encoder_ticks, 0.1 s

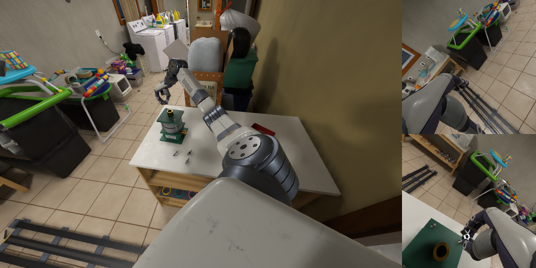R joints 48 46 -2 63 56 -86 -34, 627 -534 233, 0 0 -100, 95 31 0, 8, tips 16 36 122, 24 60 125, 6 58 124, -10 43 56, -22 42 51. L joints 93 12 -67 83 55 -98 61, 626 -6 405, 0 0 -100, -100 0 0, 96, tips 15 12 123, 21 -106 124, 4 -106 125, -13 -107 122, -28 -104 102. Torso joints 787. Base. Head -58 46. Camera 93 -69 660, 37 -59 -72, -85 -52 0
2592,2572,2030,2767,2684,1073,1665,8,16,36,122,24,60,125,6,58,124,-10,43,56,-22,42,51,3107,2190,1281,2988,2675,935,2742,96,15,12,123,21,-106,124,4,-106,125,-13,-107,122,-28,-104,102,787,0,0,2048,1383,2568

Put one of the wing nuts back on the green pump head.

2611,2561,2019,2697,2680,1107,1611,0,16,47,118,22,54,122,6,52,122,-10,43,56,-22,42,50,3108,2190,1281,2989,2675,934,2743,96,15,12,123,21,-106,124,4,-106,125,-13,-107,122,-28,-104,102,787,0,0,2048,1383,2568
